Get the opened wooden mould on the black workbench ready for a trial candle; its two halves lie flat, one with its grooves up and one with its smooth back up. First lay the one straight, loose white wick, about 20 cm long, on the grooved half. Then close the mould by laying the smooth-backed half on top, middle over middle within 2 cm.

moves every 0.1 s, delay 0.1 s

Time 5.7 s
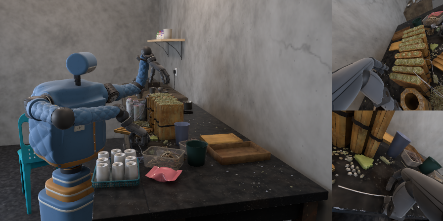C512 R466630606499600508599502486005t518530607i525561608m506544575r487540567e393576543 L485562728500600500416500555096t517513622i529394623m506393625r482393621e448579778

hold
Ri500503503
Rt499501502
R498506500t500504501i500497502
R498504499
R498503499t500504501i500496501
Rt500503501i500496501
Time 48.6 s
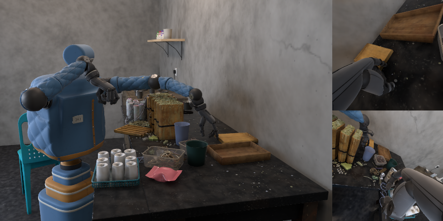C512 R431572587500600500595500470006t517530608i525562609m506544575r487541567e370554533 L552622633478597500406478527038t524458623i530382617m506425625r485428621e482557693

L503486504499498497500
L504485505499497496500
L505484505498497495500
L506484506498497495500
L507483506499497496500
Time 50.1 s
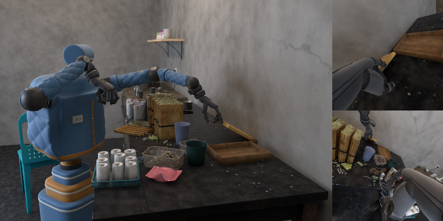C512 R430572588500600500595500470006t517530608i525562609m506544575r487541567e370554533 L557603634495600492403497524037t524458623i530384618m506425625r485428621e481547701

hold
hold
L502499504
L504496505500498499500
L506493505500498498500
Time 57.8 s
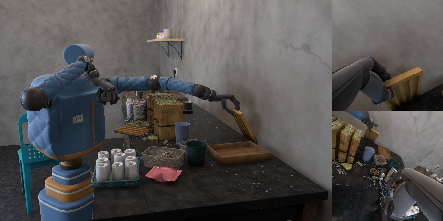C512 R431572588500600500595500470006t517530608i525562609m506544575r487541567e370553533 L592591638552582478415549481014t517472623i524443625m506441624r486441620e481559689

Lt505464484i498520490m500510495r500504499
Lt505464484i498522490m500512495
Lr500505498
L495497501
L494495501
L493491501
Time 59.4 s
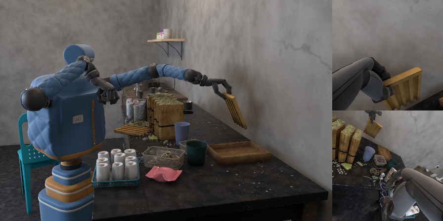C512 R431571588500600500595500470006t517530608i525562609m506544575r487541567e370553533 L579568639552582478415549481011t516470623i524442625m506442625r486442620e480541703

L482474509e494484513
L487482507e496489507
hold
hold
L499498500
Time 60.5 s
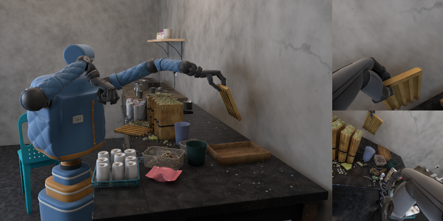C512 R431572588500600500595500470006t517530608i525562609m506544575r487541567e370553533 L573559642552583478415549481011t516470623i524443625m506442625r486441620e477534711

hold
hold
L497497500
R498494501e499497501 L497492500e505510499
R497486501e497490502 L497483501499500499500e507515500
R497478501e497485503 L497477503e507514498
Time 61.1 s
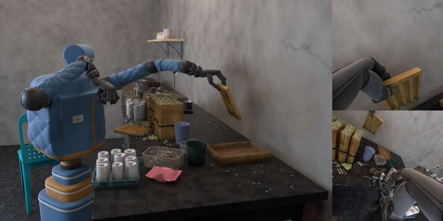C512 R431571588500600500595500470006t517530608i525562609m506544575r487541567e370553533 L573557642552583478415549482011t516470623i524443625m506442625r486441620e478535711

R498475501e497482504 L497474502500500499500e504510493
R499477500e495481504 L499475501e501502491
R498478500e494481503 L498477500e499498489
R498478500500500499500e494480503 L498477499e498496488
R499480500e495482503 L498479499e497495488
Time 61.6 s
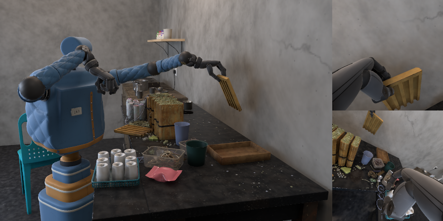C512 R430558588500600500595500470006t517530608i525562609m506544575r487541567e367542535 L573545643552582478415549481011t516470623i524443625m506442625r486441620e479538710

R499480500e496482503 L499480500t506465484e497494487
R500478500e496480503 L499478500e496494485
R500481500e496481503 L498481500e496496484
R499488499500500501500e496487502 L499488499e496501485
L499496499500500500500e498506486
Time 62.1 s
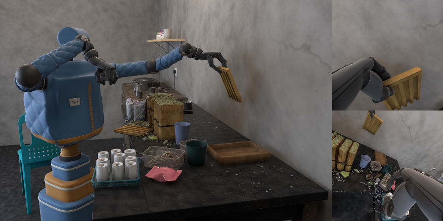C512 R431547588501600500595499470006t517530608i525562609m506544575r487541567e364530537 L573534643552582478415549481011t517470623i524442625m506442625r486441620e478535705

Le499506492
hold
R499496501 L498494501
hold
hold
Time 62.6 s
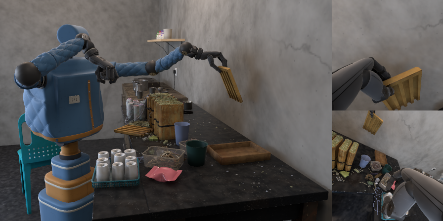C512 R431547588500600500595500470006t517530608i525562609m506544575r487541567e364529537 L574534642552583478415549481011t517470623i524442625m506442625r486441620e477537702

R498496500 L498494500
R498492500e498493501 L497490500e497497492
R498488501e497488501 L497486501e496494490
R498484501500500499500e497486502 L497482502e495488491
R498481501e497484502 L497480501e495483491
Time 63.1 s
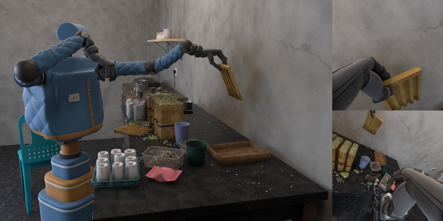C512 R431543588500600500595500470006t517530608i525562609m506544575r487541567e363526537 L573530642552583478415549481011t517470623i524442625m506442625r486441620e476535700

R499477500e497480503 L498475500e494479490
R498476500e498480503 L498474501e494478489
R498477501e499480503 L497475500500500499500e494478490
R498478501e498480503 L497477500t505466485i498523489m500513493e494477492
R499477500e498479502 L498477501e494475492
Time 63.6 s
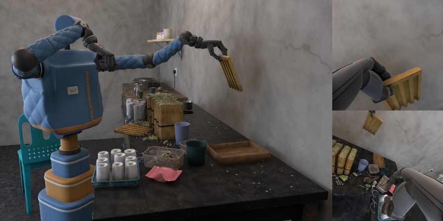C512 R430532588501600500595500470006t517530608i525562609m506544575r487541567e362515538 L573518642552583478415549481011t517470623i524442625m506442625r486442620e474525697

R499476500e498478502 L498475501e494474492
R499477500e498479502 L498476501e494474492
R498478500e498480502 L497477500e494474493
R498478500e498479502 L498477501e495474493
R499477501e498478502 L498476501e494474494
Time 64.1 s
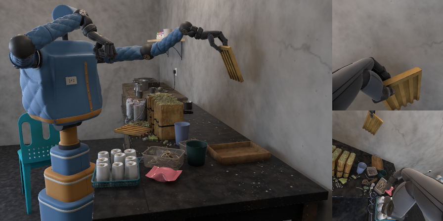C512 R430520588500600500595500470006t517530608i525562609m506544575r487541567e360502540 L573506642552583478415549481011t517470623i524442625m506442624r486442620e471511694

R499476501e499479502 L497476501e495474493
R498476500e499479502 L497475501e495473493
R498477500e499479502 L497476501e495472493
R498477500e499478502 L497475501e495472493
R499480501e499481501 L497479500e496476494
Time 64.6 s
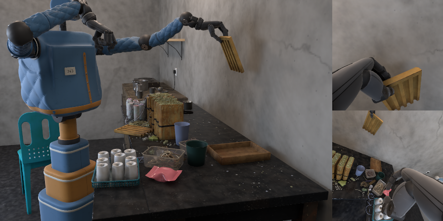C512 R430507588501600500595500470006t517530608i525562609m506544575r487541567e359490541 L573494643552583478415549481011t517470623i524442625m506442624r486442620e469497692

R499481500e500483501 L497481501e496478495
R499483500e500485501 L498482501e496479495
R498483501e500485501 L498481501e496479494
R498481501e500483501 L497481501e497479495
R498479501e500481501 L496479501e497477495
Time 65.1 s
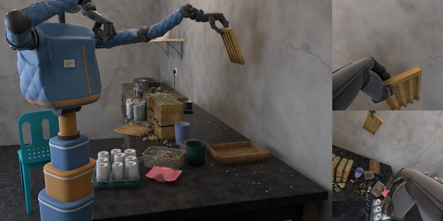C512 R431497588500600500595500470006t517530608i525562609m506544575r487541567e358480541 L574484642552582478415549481011t517470623i524442625m506442624r486442620e467486691

R498482501e501484500 L496482501e497479496
R499481500e501483501 L497479501e497477494
R499480500e500480500 L497479502e497476495
R498482500e500483501 L497481501e497478496
R498484500e501486500 L497484502e497481496
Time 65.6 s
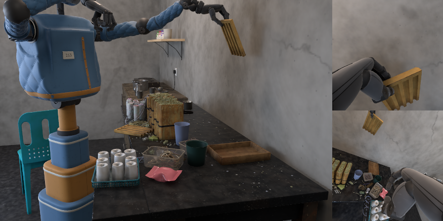C512 R431487588501600500595499470006t517530608i525562609m506544575r487541567e358469541 L574474642552582478415549481011t517470623i524442625m506442624r486442620e466475690

R499482501e502484500 L496481501e498480496
R498480501e501482500 L496480501e498478496
R498481500e500483500 L497481501e497478495
R498483500e501484500 L496482502e498480495
R498485500e501487500 L496484501e498482496
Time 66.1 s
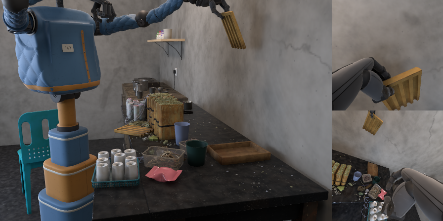C512 R431478588501600500595499470006t517530608i525562609m506544575r487541567e357460542 L574465642552582478415549481011t517470623i524442625m506442624r486442620e465465689

R498486501e501488500 L497485502e498484496
R499488501500500500500e502488499 L497487502e499487497
R499492501e501491499 L496492502
L496496502
hold
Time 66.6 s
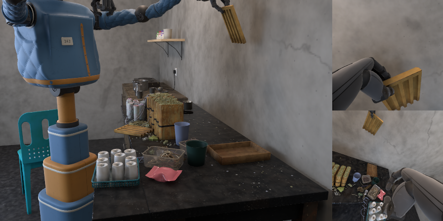C512 R431472588500600500595500470006t517530608i525562609m506544575r487541567e357453541 L574458642552582478415549481011t517470623i524442625m506442624r486442620e465459689

hold
hold
hold
L488503499500502500500
L480509498499503500500
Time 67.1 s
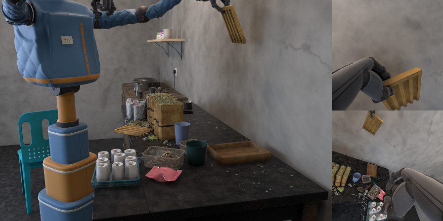C512 R431472588500600500595500470006t517530608i525562609m506544575r487541567e357453541 L574459642552582478415549481011t517470623i524442625m506442624r486442620e466460689

L476516498499504500500
L470520496500506500500
L463525495500508501500
L458526494499509501500
L456527494499509501500
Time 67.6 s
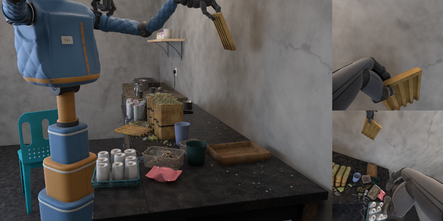C512 R431472588500600500595500470006t517530608i525562609m506544575r487541567e357453541 L560469639549583473413548490011t517470623i524442625m506442624r486442620e467482698

L456528494500509502500
L456528495500508502500
R498499500 L456527495499508501500
L456527495499508501500
L455527495500508501500
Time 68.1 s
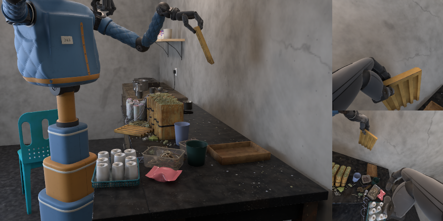C512 R431472588500600500595500470006t517530608i525562609m506544575r487541567e357453541 L536485635543583464412547503011t517470623i524442625m506442624r486442620e461503708

L455527496500508501500
L454525496499508501500t505466486i498524488m500513493r500502500
L454524496499508501500
L453524496500508501500
L453523496500508502500
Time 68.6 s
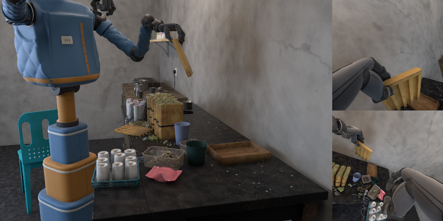C512 R431472588500600500595500470006t517530608i525562609m506544575r487541567e357453541 L512500632536583458413546516011t517470623i524443625m506442624r486442621e451518717

L453522497499507501500r500503499
L453523497499507501500
L453524498500507501500e482518513
L454524500500506501500e481516515
L456526502500506501500
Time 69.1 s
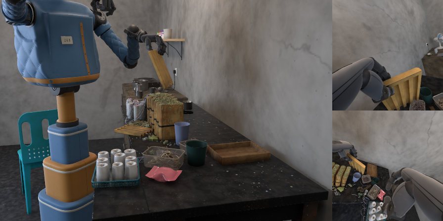C512 R431472588500600500595500470006t517530608i525562609m506544575r487541567e357453541 L486514630528584453415544528011t516470623i524443625m506443624r486442621e440529724

L457527503499506501500
L458530505499505501500
L461532507500505500500
L467535513500505500500
L473537520499505501500e477499540
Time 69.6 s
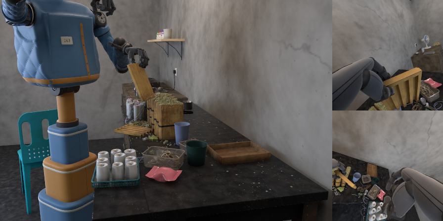C512 R431472588500600500595500470006t517530608i525562609m506544575r487541567e357453541 L463531632522584450418543536011t516470623i524443625m506443624r486442621e424537735

L481539526499505501500e481491546
L488539531499505500500
L491536536500503500500
L491533538500502501500
L492529541
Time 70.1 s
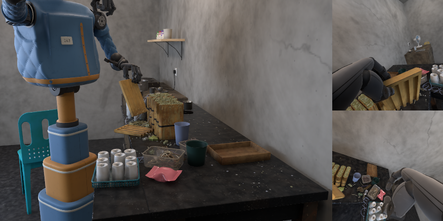C512 R431472588500600500595500470006t517530608i525562609m506544575r487541567e357453541 L453552646517584448421543543011t516470623i524443625m506443624r486442621e411532759

L494525544
L497523542
L501523536
L506523525e487494509
L510521516e494500501
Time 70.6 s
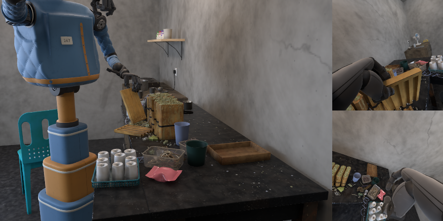C512 R431472588500600500595500470006t517530608i525562609m506544575r487541567e357453541 L451568669516584448421542544011t516470623i524443625m506443624r486442621e398522776

L510517509e497504496
L507513505
L503505502
L500500501
hold
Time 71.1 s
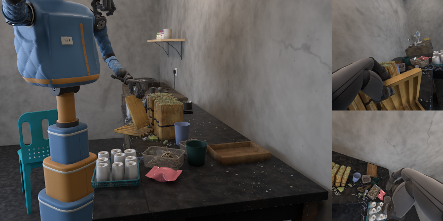C512 R431472588500600500595500470006t517530608i525562609m506544575r487541567e358453541 L455577674516584448421542544011t516470623i524443625m506443624r486442620e396523776

hold
hold
hold
L499498499
hold
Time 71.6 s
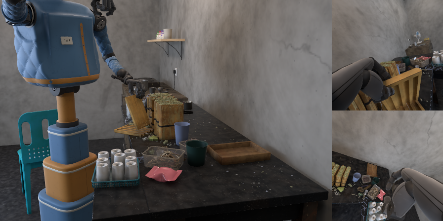C512 R431472588500600500595500470006t517530608i525562609m506544575r487541567e358453541 L455577674516584448421542544011t516470623i524443625m506443624r486442621e396523776

L499499500
hold
hold
hold
L501501499
L503505498
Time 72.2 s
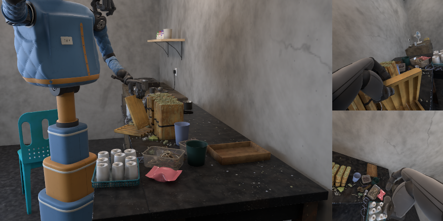C512 R431472588500600500595500470006t517530608i525562609m506544575r487541567e358453541 L456577673516584448421542544011t516470623i524443625m506443624r486442621e396523775

L504506498
L503505499
L502503499499500499500
L501502499
L501500500
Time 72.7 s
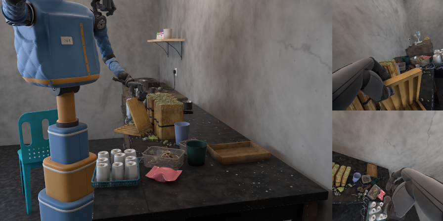C512 R431472588500600500595500470006t517530608i525562609m506544575r487541567e358453541 L458581672516584448421543544011t516470623i524443625m506443624r486442620e396526773

hold
hold
hold
L495502502500500500500t502482495i499512495m500507497r500502499
L490506505t501500500i500501500m500501500r500501500
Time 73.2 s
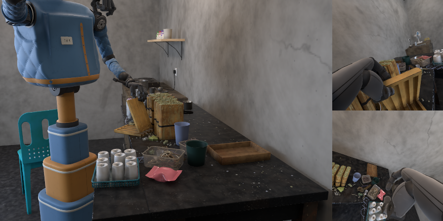C512 R431472588500600500595500470006t517530608i525562609m506544575r487541567e358453541 L458581672516583447421543543011t516470623i524443625m506443624r486442621e396526772

L487506507t500501500i500499500m500499500r500499500
L486506508t500501500i500498500m500498500r500498500
L487506507t500500499i500497500m500497500r500497500
L489506506t500501499i500497500m500497500r500497500
L491505504t500503499i501492500m500494500r499494500
